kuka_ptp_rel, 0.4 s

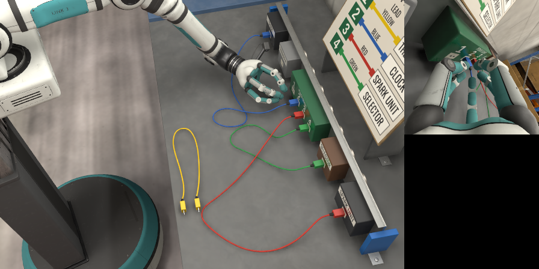R joints 1 83 66 72 -72 61, 755 -239 72, 39 -91 -12, -92 -40 -1, 25, tips 0 -20 147, 19 -6 147, 12 17 147, -11 18 147, -19 -6 147. Torso joints 822. Base. Camera 231 -938 1016, 21 56 -80, 90 -43 -7

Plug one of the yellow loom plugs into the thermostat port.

PTP_REL {A1 -0.61, A2 -10.11, A3 10.88, A4 12.42, A5 3.17, A6 0.47}
GRIP(24.9)
